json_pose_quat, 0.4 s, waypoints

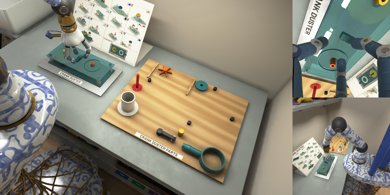R 433 50 96, 8 -1 -100, 100 3 8, 43, tips 0 -33 147, 24 14 147, -24 14 146. Base. Camera -101 -532 785, 56 24 -79, 48 -87 7
{"arm": {"position": [0.433, 0.050, 0.096], "rotation": [0.031, 0.698, 0.715, 0.023], "gripper": 0.043, "thumb": [0.000, -0.033, 0.147], "index": [0.024, 0.014, 0.147], "middle": [-0.024, 0.014, 0.146]}, "base": [0.000, 0.000, 0.000]}

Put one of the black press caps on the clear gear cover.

{"arm": {"position": [0.430, -0.092, 0.119], "rotation": [0.025, 0.698, 0.715, 0.017], "gripper": 0.041, "thumb": [0.000, -0.029, 0.147], "index": [0.024, 0.014, 0.146], "middle": [-0.025, 0.015, 0.146]}}
